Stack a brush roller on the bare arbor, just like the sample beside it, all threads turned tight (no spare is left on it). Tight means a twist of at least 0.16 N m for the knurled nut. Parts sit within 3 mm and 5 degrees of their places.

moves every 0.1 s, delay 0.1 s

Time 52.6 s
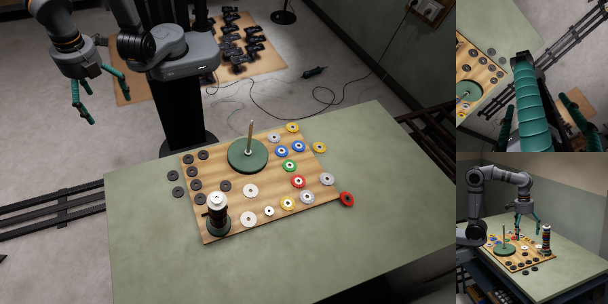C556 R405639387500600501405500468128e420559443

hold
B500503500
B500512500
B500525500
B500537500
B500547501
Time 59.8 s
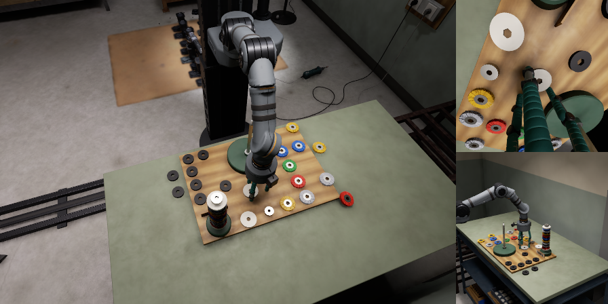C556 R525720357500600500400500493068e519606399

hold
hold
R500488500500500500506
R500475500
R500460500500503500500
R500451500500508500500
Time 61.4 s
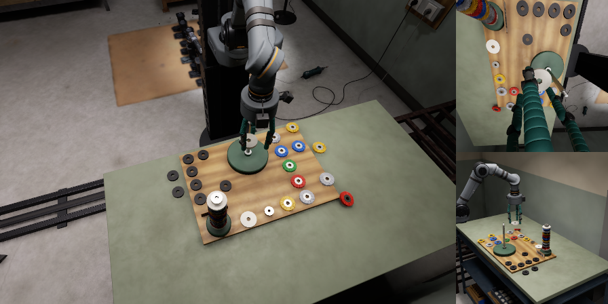C556 R518662377500600499413501550068e512566435

R492492529502506500500
R495505518
R498508507501501501500
R499503501
hold
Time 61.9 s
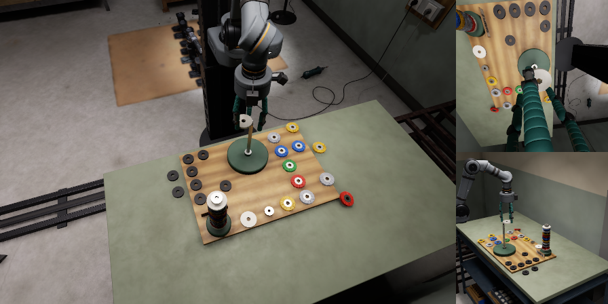C556 R515660387500600500417500556068e511563442

hold
hold
hold
R509500507
R518501513
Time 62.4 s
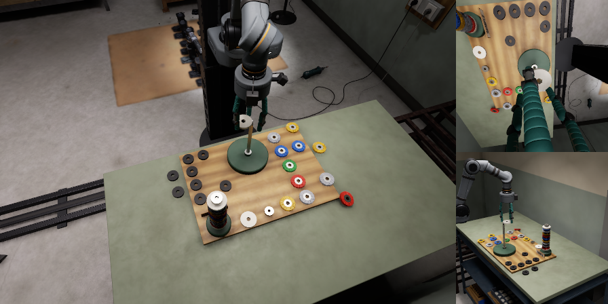C556 R515660388500600500418500557068e511563443

R519504513500500500500
R514506510
R507505505
hold
hold
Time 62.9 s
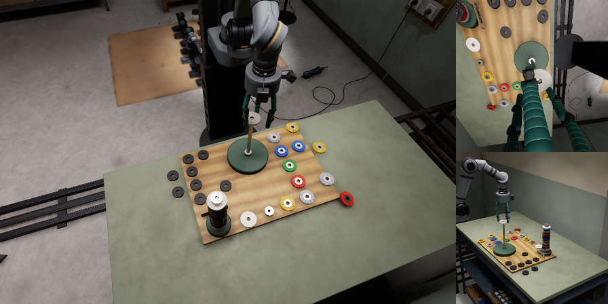C556 R523662393500600500417500557068e514562446

hold
hold
R500500499
R500502499
R500504500
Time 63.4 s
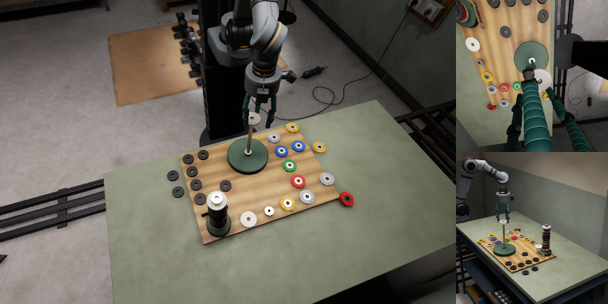C556 R523662393500600500417500556068e514562445

R500505501
R500505500
R500505500
R500505500
R500505500
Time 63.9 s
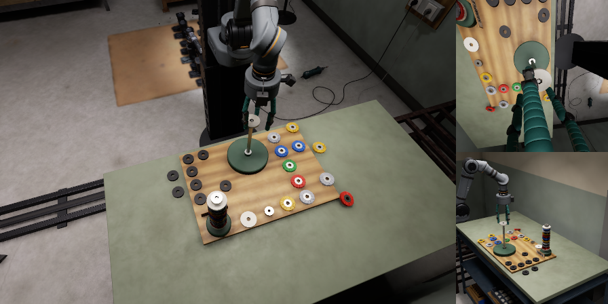C556 R523665393500600500417500556068e515563444

R500505500
R500505500
R500505500
R500504501
R499502501
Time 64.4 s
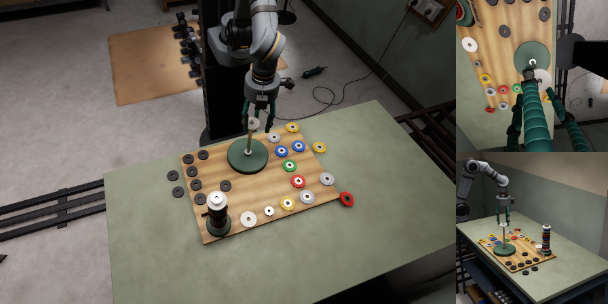C556 R523669392500600499417501556068e515563443

hold
hold
R500509501502500502500
R500520501504500505500
R500532500507501509500
R500539500508501512500
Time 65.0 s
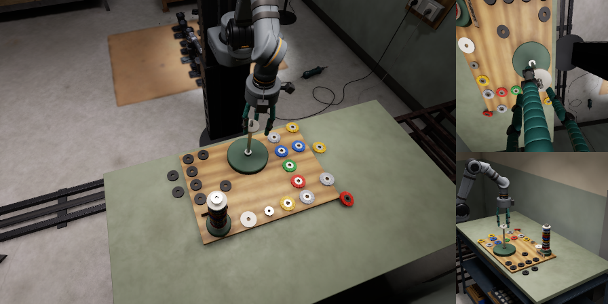C556 R523674392496600503418494556068e519567435

R500542501509500514500
R500542501509499514500
R500544501507500510500
R500544501503500505500
R499540501500500500500
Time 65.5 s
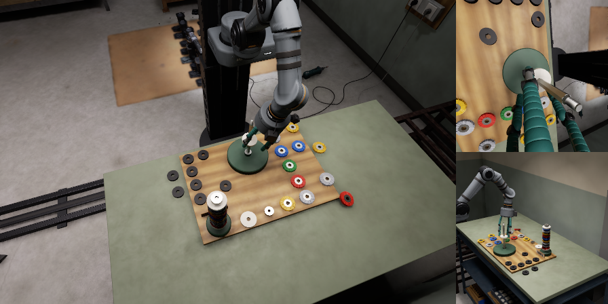C556 R523700392474595519422468554068e532584415

R499534501498500497500
R499524501498500497500
R499514501499500498510
R499506501
hold
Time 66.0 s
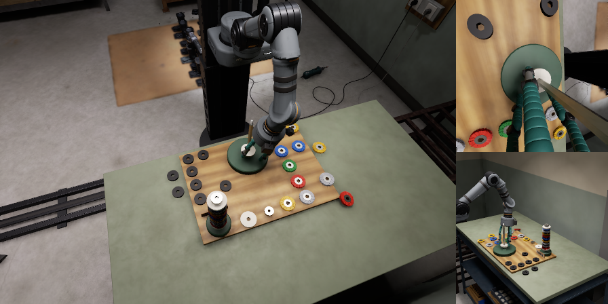C556 R523711392477596516421472554070e532590410

hold
hold
hold
R500487500
R500472500
